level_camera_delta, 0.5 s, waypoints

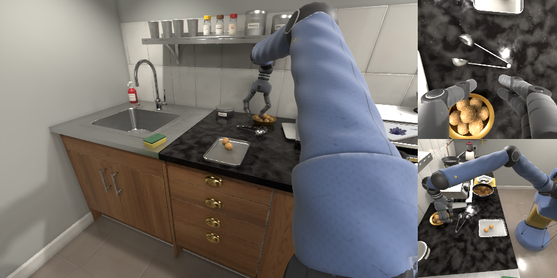R 257 322 1001, -18 98 -12, -89 -11 45, 45, tips 0 -34 176, 15 33 178, -15 33 178. Base. Head -43 26. Camera 421, 0 44 90, 100 0 0

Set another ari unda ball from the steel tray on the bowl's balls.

R380502346479505516501t500500500i500501500m500501500 B500500500 E501501
